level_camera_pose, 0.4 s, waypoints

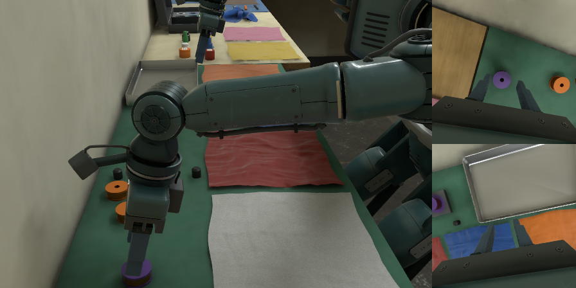R -50 336 1217, -25 97 -1, -5 0 100, 40. L -116 402 484, -25 97 -3, -13 0 99, 56. Base. Camera 449, -1 45 89, 100 1 0
R488584554475597499495500600040 L471601371475597497487500599056 B500500500

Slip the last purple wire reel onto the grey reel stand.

R487584554 L471609370475597497487500599056
